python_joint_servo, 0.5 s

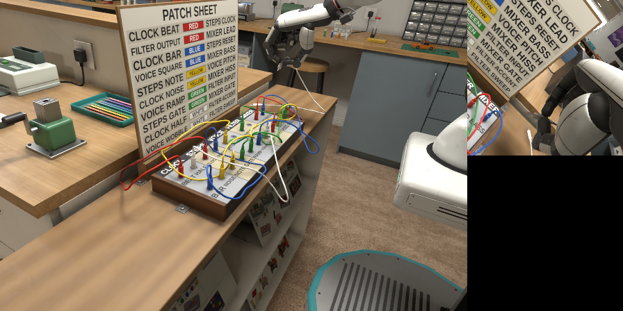R joints 14 -9 133 -115 -17 102, 578 -68 182, 24 -11 -96, 96 19 22, 0, tips 25 53 155, 26 78 157, 9 64 89, -15 61 80, -31 59 72. Torso joints 459. Base. Camera 245 830 421, 40 -76 -51, -87 -50 6
arm.servo_j([0.252, -0.165, 2.326, -2.011, -0.291, 1.785])
arm.gripper.move(0.000)
arm.move_thumb(0.025, 0.053, 0.155)
arm.move_index(0.026, 0.078, 0.157)
arm.move_middle(0.009, 0.064, 0.089)
arm.move_ring(-0.015, 0.061, 0.080)
arm.move_little(-0.031, 0.059, 0.072)
torso.move(0.459)
base.move(0.000, 0.000, 0.000)

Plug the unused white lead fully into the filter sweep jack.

arm.servo_j([-0.021, -0.250, 2.444, -2.165, 0.017, 1.603])
arm.move_thumb(0.026, 0.060, 0.151)
arm.move_index(0.027, 0.071, 0.154)
arm.move_ring(-0.015, 0.061, 0.079)
arm.move_little(-0.030, 0.059, 0.072)
